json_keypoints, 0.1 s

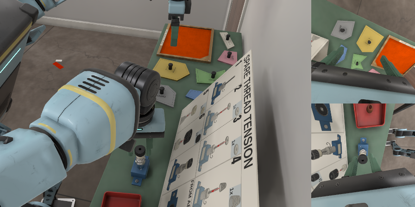R 520 -130 94, 1 0 -100, -99 -11 -1, 34. L 593 295 180, 0 0 -100, 0 100 0, 110. Camera 567 -493 602, -2 72 -69, 100 6 3
{"right": {"points": [518.5, -130.7, 213.6, 546.2, -127.4, 93.8, 492.8, -133.3, 93.3]}, "left": {"points": [593.4, 295.3, 299.9, 593.4, 360.3, 179.9, 593.5, 230.3, 179.8]}}

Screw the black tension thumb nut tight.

{"right": {"points": [519.3, -131.8, 214.2, 545.3, -113.9, 94.5, 494.9, -147.8, 93.9]}, "left": {"points": [593.5, 295.4, 299.6, 593.5, 360.4, 179.6, 593.6, 230.4, 179.6]}}
